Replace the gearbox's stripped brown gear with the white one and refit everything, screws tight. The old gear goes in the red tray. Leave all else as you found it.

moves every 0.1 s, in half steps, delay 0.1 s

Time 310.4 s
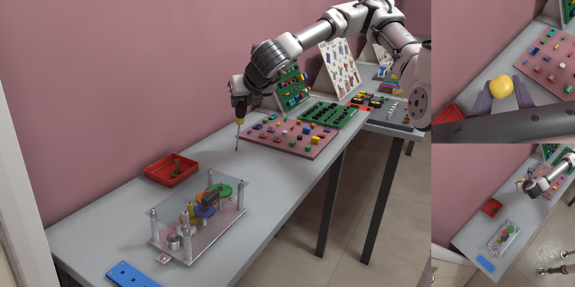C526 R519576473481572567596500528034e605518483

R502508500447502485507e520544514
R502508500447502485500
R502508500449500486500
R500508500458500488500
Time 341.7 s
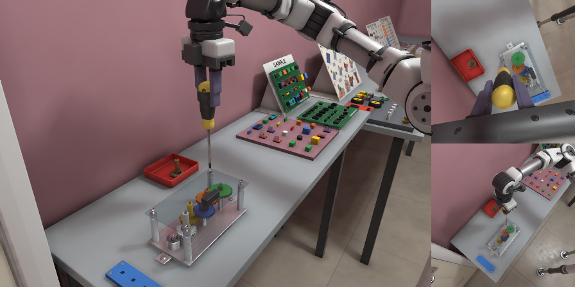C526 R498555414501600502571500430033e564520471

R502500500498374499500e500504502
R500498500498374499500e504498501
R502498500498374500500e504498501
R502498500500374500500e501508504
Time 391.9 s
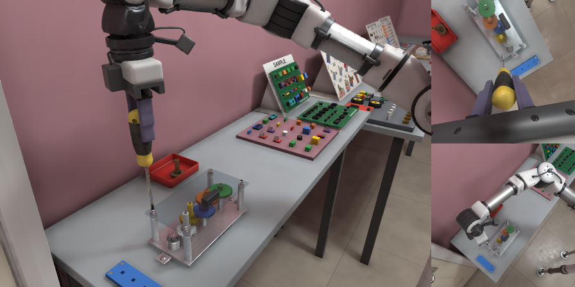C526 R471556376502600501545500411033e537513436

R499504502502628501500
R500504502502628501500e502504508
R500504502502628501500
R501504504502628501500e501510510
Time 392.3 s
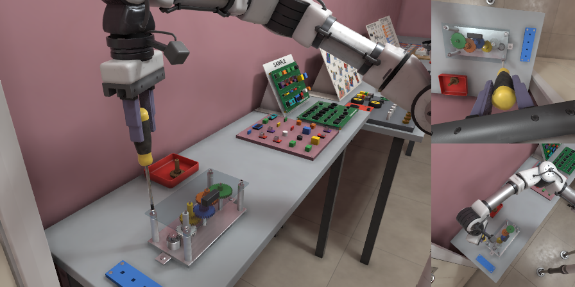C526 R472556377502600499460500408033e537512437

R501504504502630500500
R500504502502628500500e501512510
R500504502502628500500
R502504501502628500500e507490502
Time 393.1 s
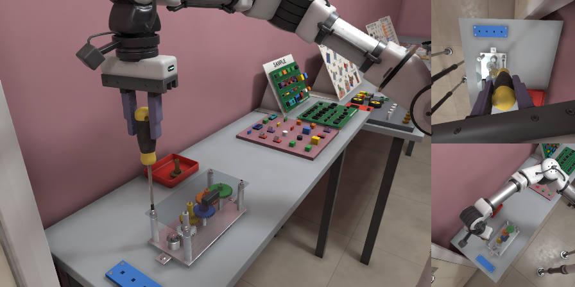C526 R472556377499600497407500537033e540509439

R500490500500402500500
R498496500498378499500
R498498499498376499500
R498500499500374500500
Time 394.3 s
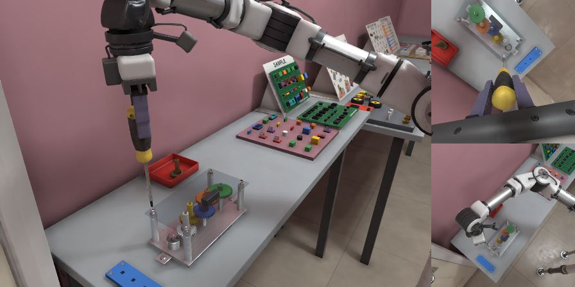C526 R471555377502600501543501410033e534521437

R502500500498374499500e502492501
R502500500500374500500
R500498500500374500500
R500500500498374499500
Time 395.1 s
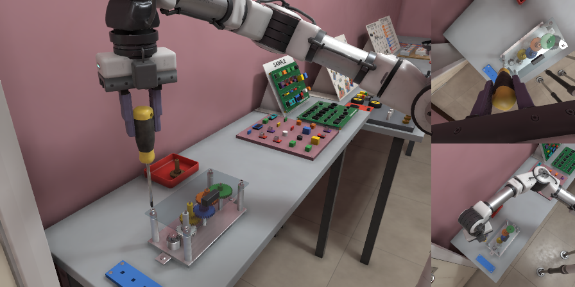C526 R472555377499600502588500548033e534521438

R500500500500382498500e505492503
R500500500500422500500
Re509480502
R500500500500494500500
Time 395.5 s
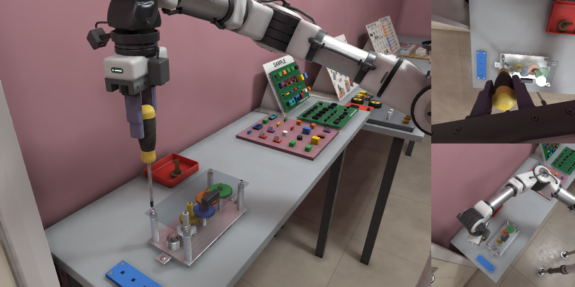C526 R472555376498600501529500596033e534521439

hold
hold
R500502500
R502506500
R502510500
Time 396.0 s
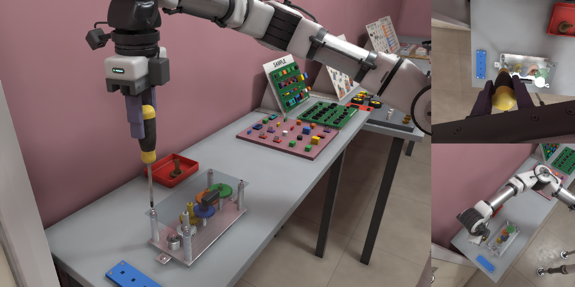C526 R472555376498600501528500596033e535520439

R500512500500508500500
R498508500500548500500
R498504500500594500500
R500504500500620502500
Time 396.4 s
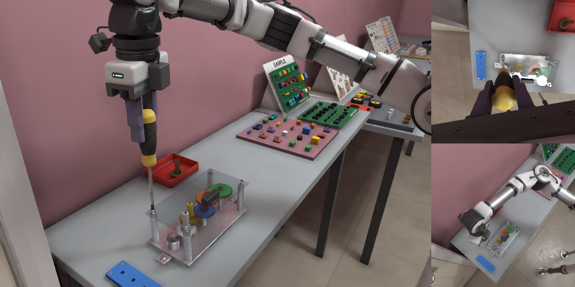C526 R472556376498600501539500592033e535520439

R500504498502626501500
R498504500502628500500
R498504500502628500500
R498504500502628501500
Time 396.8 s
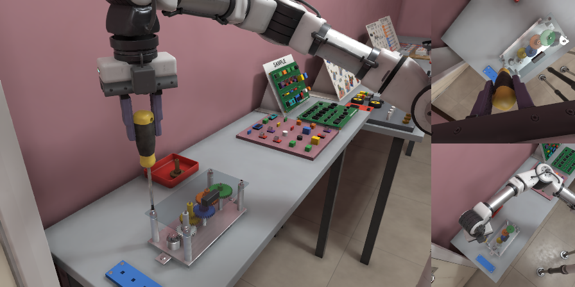C526 R472556376500600502595500532033e536516438

R500504500502628501500
R498504500502628501500
R499504502502628501500e502496500
R499504502502628500500
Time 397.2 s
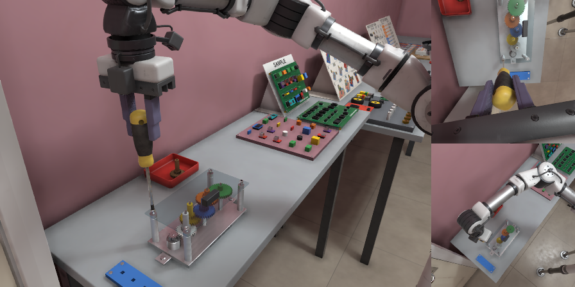C526 R472556376501600502585500447033e537512436

R499504502502628500500e500500500
R499504502502628501500e501504504
R500504502502628501500
R500504502502628501500e500508508
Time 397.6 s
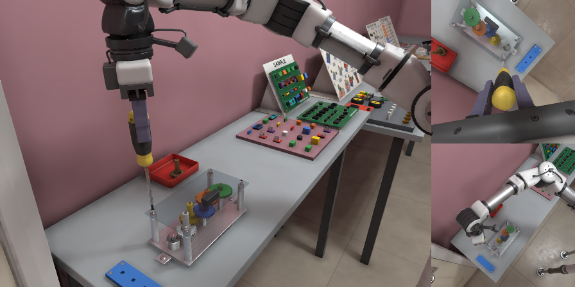C526 R471556377503600500524499403033e537512436

R500504502502628500500
R500504502502628500500e500508508
R501504504502628500500e504502509
R500504502502628500500e501510510
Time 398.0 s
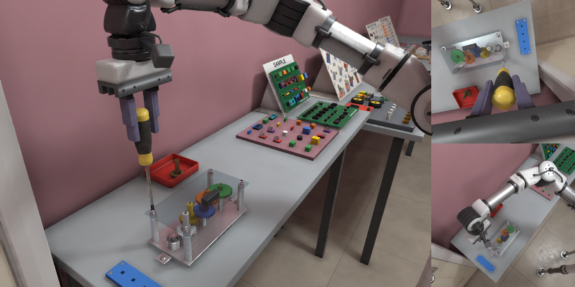C526 R472556377502600498432500427033e538512438

R502504501502628500500e502504508
R502504500502626500500
R502502501502618500500
R500496500502574500500
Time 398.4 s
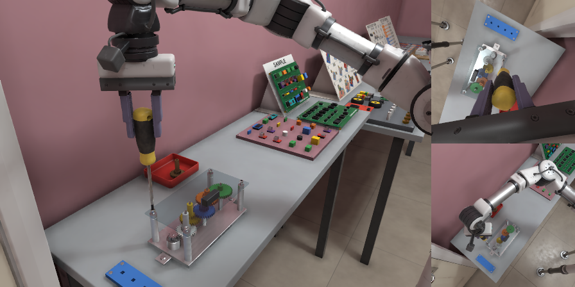C526 R472556377500600497400500506033e539512439

R500490500502516500500
R500486500502448500500
R500490500500402500500
R498498500500380498500
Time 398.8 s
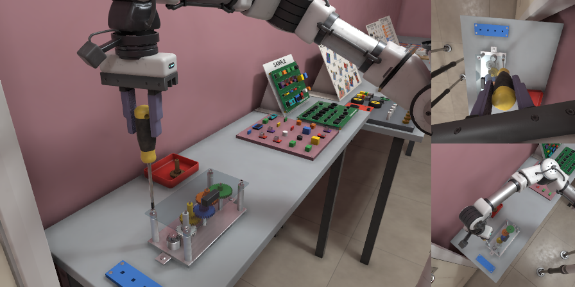C526 R472555377499600498405500532033e539510438

R498500499498376499500
R498500499498374500500
R500498500498374500500
R500500500500374500500
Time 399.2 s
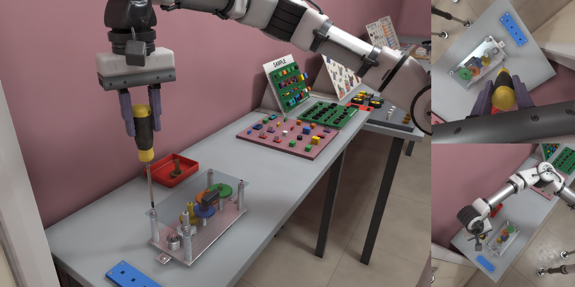C526 R472555377502600498412500453033e536515438

R500500500500374500500
R500500498500374500500
R500500498498374499500
R500500498500374498500
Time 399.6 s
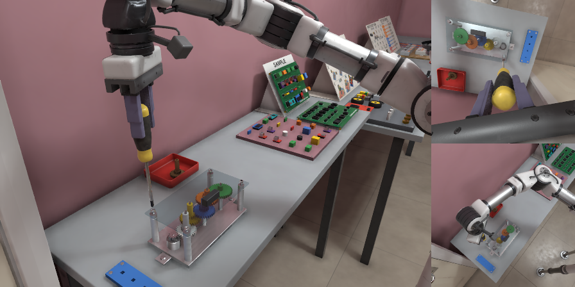C526 R472555377502600500490500401033e534519438

R500500498498374500500
R500500498498374500500e498502499
R500498500498374499500e504490501
R500498500500374498500
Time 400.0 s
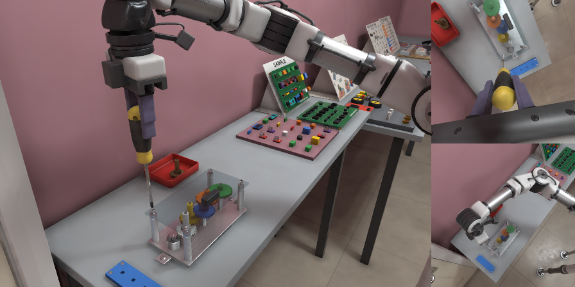C526 R471555376501600501569500428033e533522437

R502498500500374500500
R502502500500374500500e501506504
R502500501498374500500e506494507
R502500500498374499500
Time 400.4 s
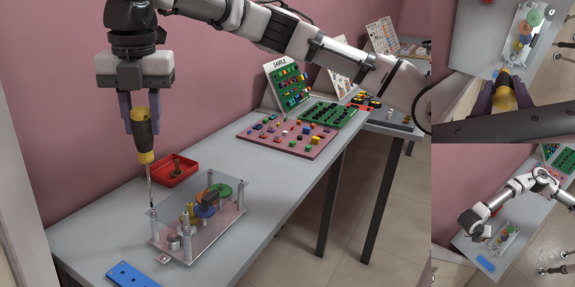C526 R472555376500600503600500506033e533522437

R502498500498374499500
R500500500500374498500
R500500502500382500500e506492507
R500500500500422500500
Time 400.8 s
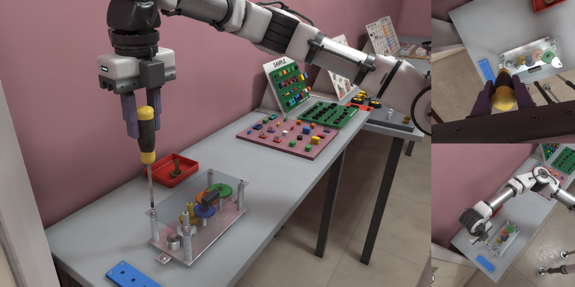C526 R472555377498600501560500580033e534523439

R500498500500466500500
hold
hold
hold
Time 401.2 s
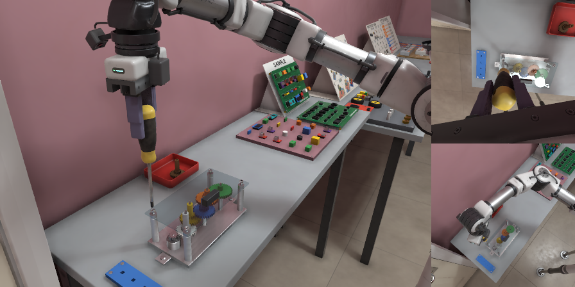C526 R472555377498600501528500596033e534521439

R500502500
R500508500
R500512500
R500512500500508500500
R500506500500548500500
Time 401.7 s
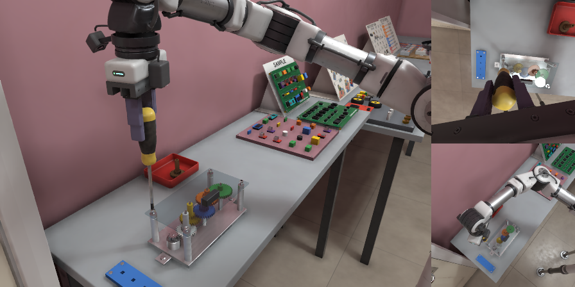C526 R472556376498600501528500596033e534522439

R500504500500594502500
R500504500502622501500
R498504499502626501500
R498504500502628500500
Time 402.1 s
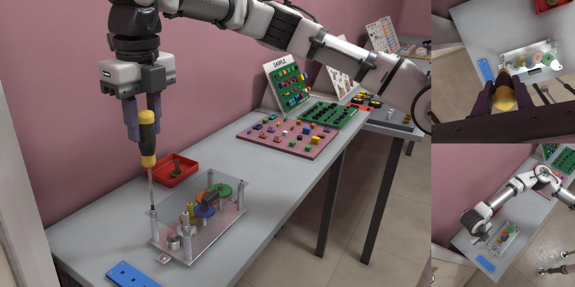C526 R472557376498600502573500569033e535520439

R498504500502628500500
R498504500502628501500e511472493
R498504500502628501500
R498504500502628501500
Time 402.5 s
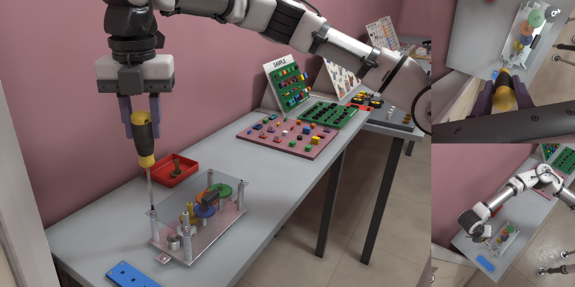C526 R472557376501600502599500488033e536515437

R499504502502628501500e503490497
R499504502502628501500e500500502
R499504502502628501500
R499504502502628500500e501504504
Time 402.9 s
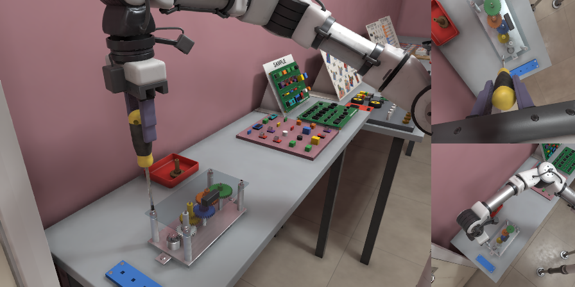C526 R472557376502600501554500416033e537512436

R499504502502628500500
R500504502502628501500e500510508
R500504502502628501500
R500504502502628500500e502506510
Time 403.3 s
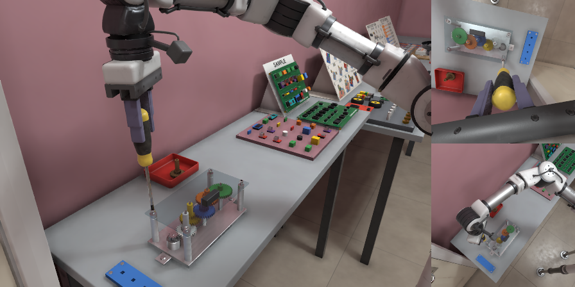C526 R471557377502600499469500405033e537512437

R500504502502628500500e502506508
R500504502502626500500e500508508
R502504501502626500500e502504508
R502504501502628500500
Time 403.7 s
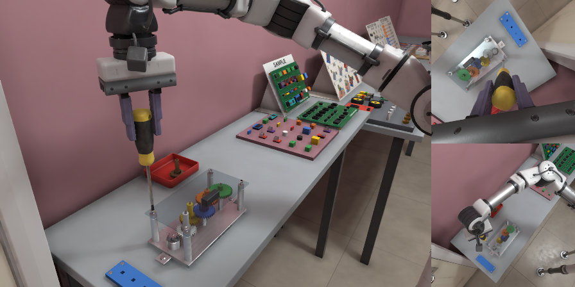C526 R472557377501600497412500453033e538513439

R502502500502620500500
R500496500502574500500
R500490500502514500500
R500486500502448500500e491514498
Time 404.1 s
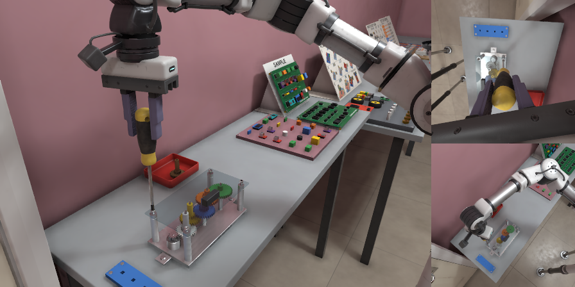C526 R472557377499600497407500536033e540510439

R500490500500404500500
R498498500500380498500
R498500500500374498500
R500500498498374499500
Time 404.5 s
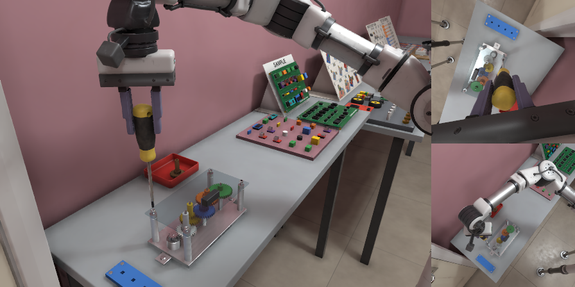C526 R472555377501600498401500484033e538514439

R498500499498374500500
R498500500498374500500e493514498
R498498500498374500500
R500498500500374500500
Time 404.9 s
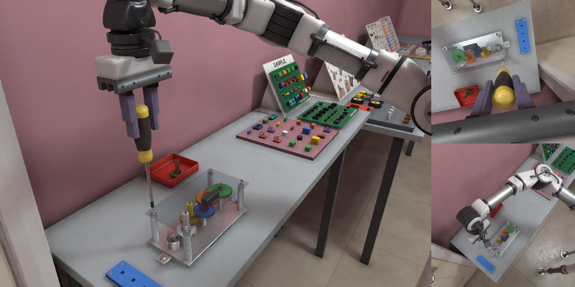C526 R472555377502600499440500420033e535518438

R500500498500374500500
R500500498500374498500
R501500498498374499500
R501500498498374499500e500502500
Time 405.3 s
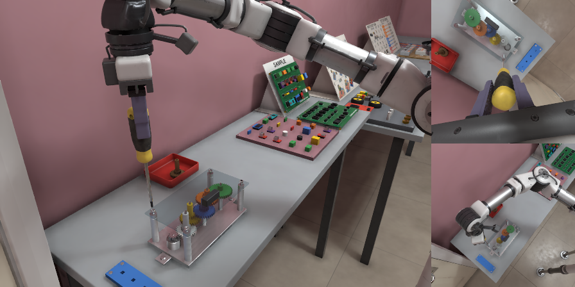C526 R471555377502600501533500405033e533521437

R500500500498374500500e502494501
R500498500500374500500
R502500500500374500500
R502500500500374498500e503498503
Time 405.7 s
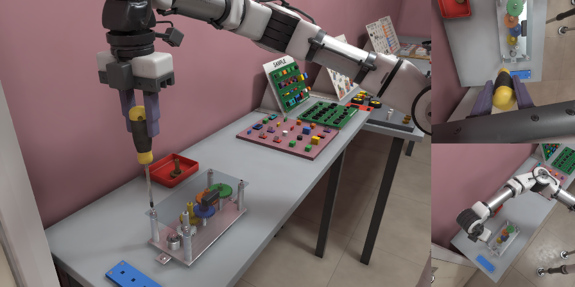C526 R472555377501600502593500464033e533521437

R500500500498374499500e508492508
R500498500498374499500
R502500500498374500500
R502500500500374500500e504502507
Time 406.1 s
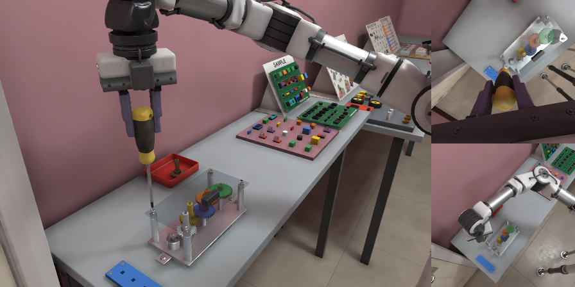C526 R472555376499600502588500548033e534521438

R500500502500382500500e506492507
R500498500500422498500
hold
R500500500500494500500
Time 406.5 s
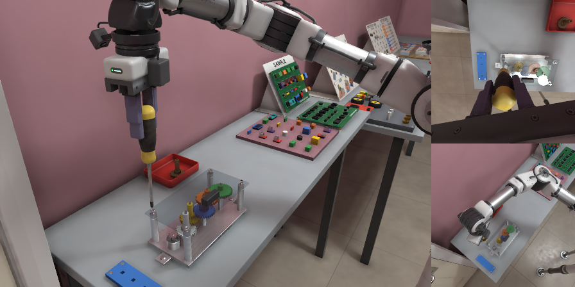C526 R472555377497600501534500594033e534521439

hold
hold
R500504500
R498508500
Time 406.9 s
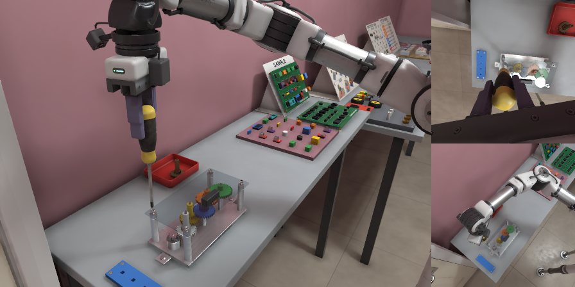C526 R472555377498600501528500596033e534521439

R498512500
R500510500500508500500
R500508500500548500500
R500504500502594501500
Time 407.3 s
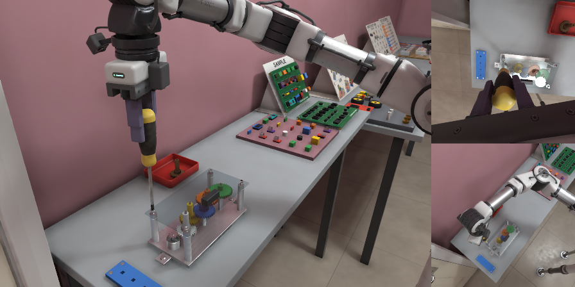C526 R472557377498600501530500595033e534522439

R500504500502622501500
R498504500502628501500
R498504500502628501500
R498504500502628501500
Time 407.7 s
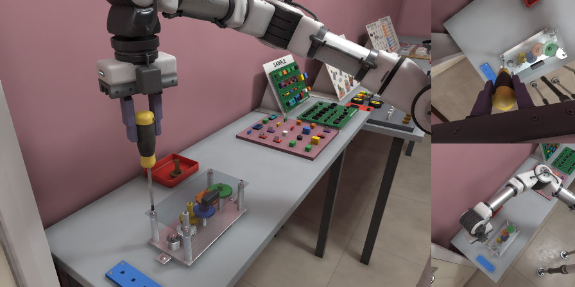C526 R472557376499600502580500560033e535519438

R498504500502628501500
R498504500502628501500
R498504500502628501500
R499504502502630501500
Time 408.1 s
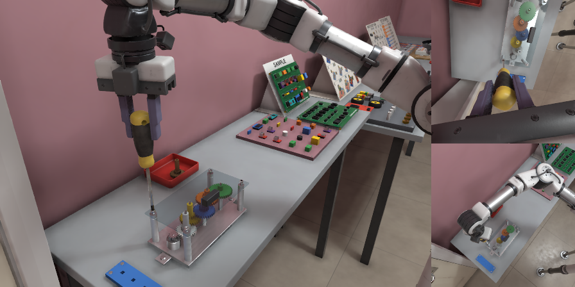C526 R472557376501600502594500467033e536514437

R499504502502630501500e504494499
R499504502502628501500
R499504502502628501500e501502504
R499504502502628501500e501504506
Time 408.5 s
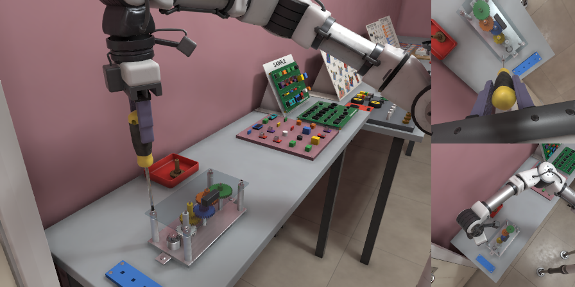C526 R472557377503600501535500406033e537512436

R500504502502630501500
R500504502502630501500e502504508
R500504502502628501500
R499504502502628500500e498512509
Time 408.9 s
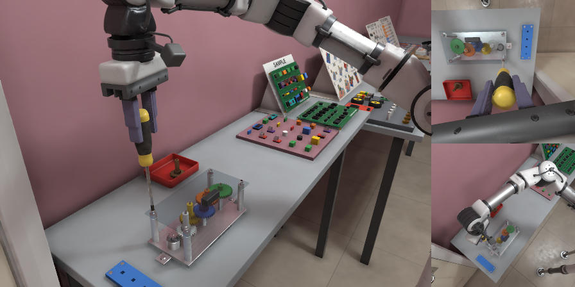C526 R472557377502600499450500414033e538512437

R500504502502628500500e502506508
R500504502502628500500e498512507
R502504501502628501500
R502502501502620500500
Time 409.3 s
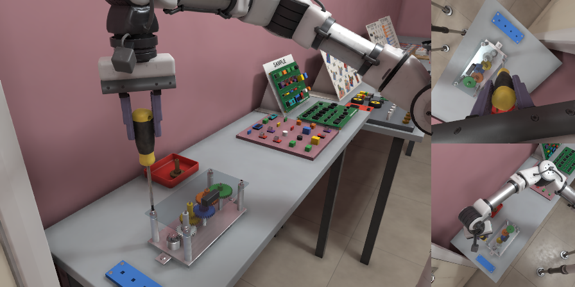C526 R472557377501600497404500473033e538513439

R500496500502574500500
R500490500502516500500
R500488500502448500500e491514498
R500490500500402500500
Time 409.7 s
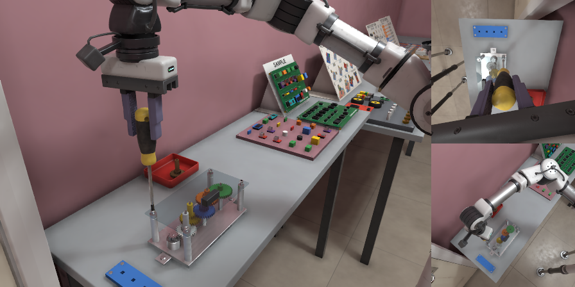C526 R472557377499600497407500537033e539510439

R498496500500378498500
R498498500500376498500
R500500498498374499500
R500500498498374500500e491516496
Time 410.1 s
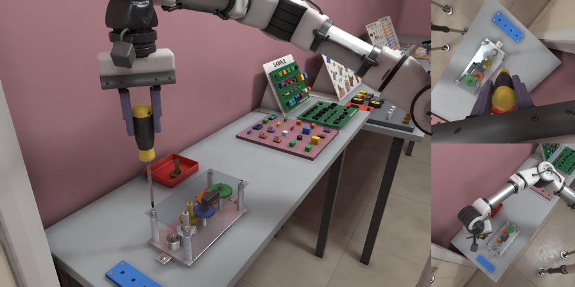C526 R472555377501600498407501462033e537515439

R498500500498374500500
R498500500500374500500
R500500498500374498500
R500500498500374498500
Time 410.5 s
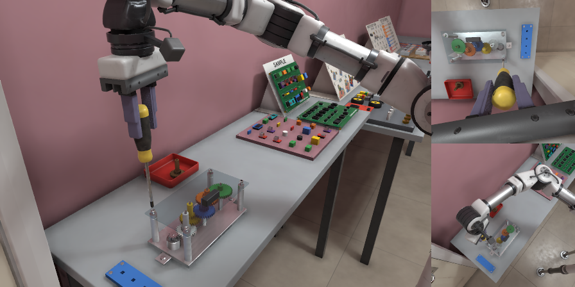C526 R472555377502600499469500405033e535519438

R500498498498374499500
R500500500498374500500
R502500500498374500500e502494501
R500500500498374500500
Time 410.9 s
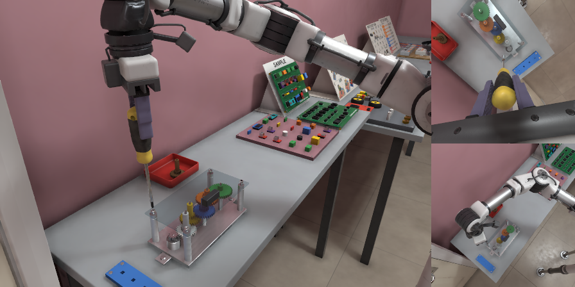C526 R471555377502600501552500415033e533522437

R500498500500374498500
R500500500500374498500e498506500
R502500500500374500500e505490505
R502500500498374500500
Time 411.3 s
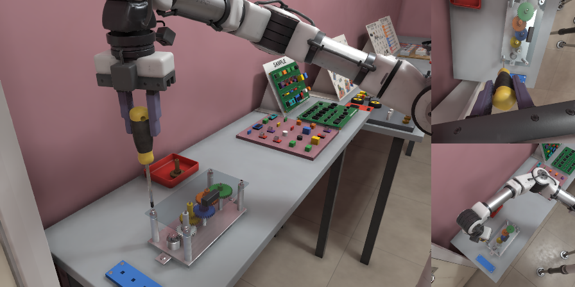C526 R472555377501600503599500485033e533522437

R502498500498374499500
R500500500498374499500
R500500500500374498500e505494505
R502500500500382500500
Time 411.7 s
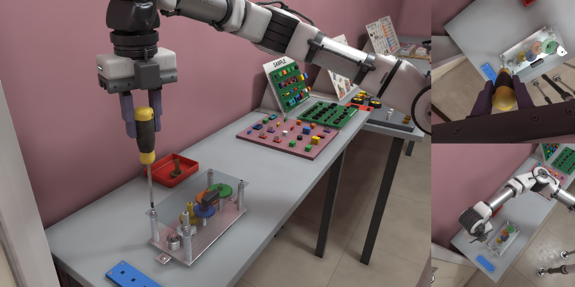C526 R472555376498600502575500566033e533523438

R502498500500422500500
hold
hold
R500500500500500500500
